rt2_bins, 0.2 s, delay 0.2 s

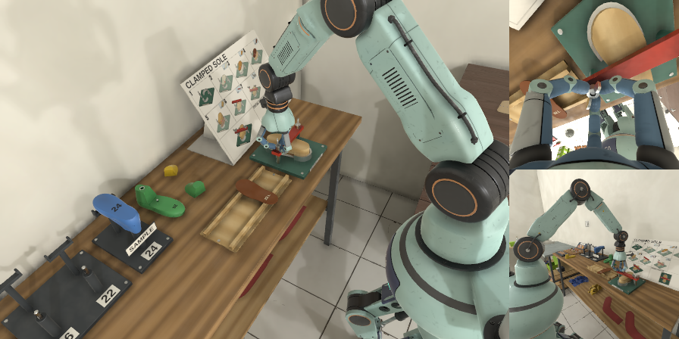R 381 -319 72, 0 1 -100, -99 -15 -1, 13, tips 0 -16 132, 12 6 132, -11 8 132. Base. Camera 221 534 801, 20 -70 -68, -98 -21 -7

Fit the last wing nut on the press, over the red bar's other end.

0 127 120 134 128 128 160 211 128 122 128 134 131 128 123 131 129 128 128 128
